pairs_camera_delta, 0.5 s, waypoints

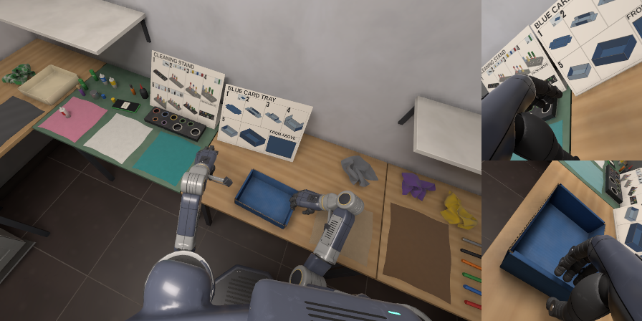R 247 208 942, -6 50 86, -88 -44 20, 29, tips 15 25 124, 21 69 125, 4 69 125, -13 70 121, -27 72 109. L -116 18 926, -1 25 97, -16 96 -25, 96, tips 15 9 124, 21 -102 125, 4 -102 125, -13 -103 122, -28 -100 105. Base. Camera 1004, 5 -50 -86

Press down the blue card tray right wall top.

R: position x=-1 y=-1 z=+1 grip=+1 thumb thumb_x=+0 thumb_y=+0 thumb_z=+0 index index_x=+0 index_y=-1 index_z=+0 middle middle_x=+0 middle_y=-1 middle_z=+0 ring ring_x=+0 ring_y=+0 ring_z=+0 little little_x=+0 little_y=+0 little_z=+0 | L: position x=+1 y=+1 z=-1 rotation rx=+0.0 ry=+0.0 rz=+0.1 grip=-1 thumb thumb_x=+0 thumb_y=+0 thumb_z=+0 index index_x=+0 index_y=+0 index_z=+0 middle middle_x=+0 middle_y=+0 middle_z=+0 ring ring_x=+0 ring_y=+0 ring_z=+0 little little_x=+0 little_y=-2 little_z=+0 | base forward=+0 left=+0 turn_left=+0.0
